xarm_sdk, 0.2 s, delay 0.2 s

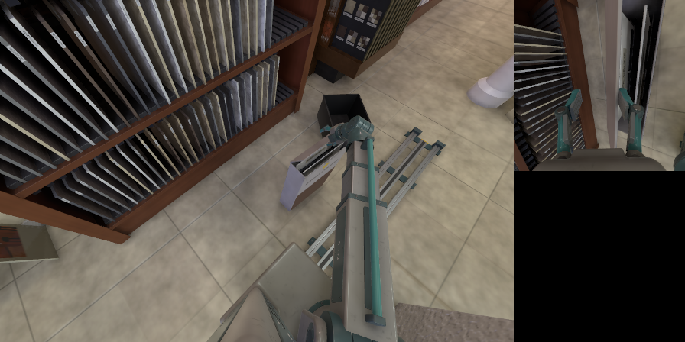R 647 429 666, 21 49 -85, -8 -85 -52, 60. Base. Camera 0 218 1421, 33 35 -88, 73 -68 0
arm.set_servo_cartesian([647.3, 428.7, 666.5, -148.7, -8.1, -9.9])
arm.set_gripper_position(530)
base.move(0.0, 0.0, 0.0)

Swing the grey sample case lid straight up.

arm.set_servo_cartesian([650.0, 476.0, 687.1, -150.3, -16.7, -14.3])
